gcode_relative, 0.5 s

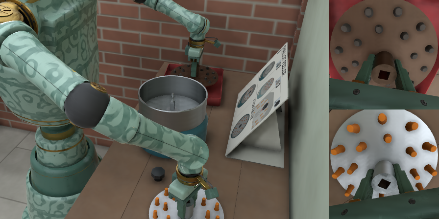R 536 -248 24, 0 0 -100, -41 -91 0, 38. L 416 450 79, -1 0 -100, 1 -100 0, 38. Base. Camera 640 -906 803, -21 80 -56, 96 26 2

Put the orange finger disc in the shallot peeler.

T1 G91 G1 X-1.2 Y3.6 Z73.2 A0.0 B-0.1 C-0.5 S19.5
T2 G91 G1 X0.8 Y-0.3 Z-41.5 A0.0 B0.0 C0.0 S20.3
